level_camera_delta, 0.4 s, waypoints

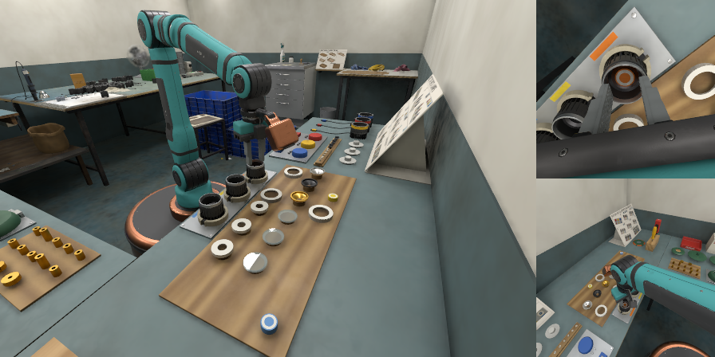R -45 320 695, 0 100 0, 84 0 55, 33. Camera 391, -1 49 87, 100 2 0

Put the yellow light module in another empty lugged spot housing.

R632489421500462500511
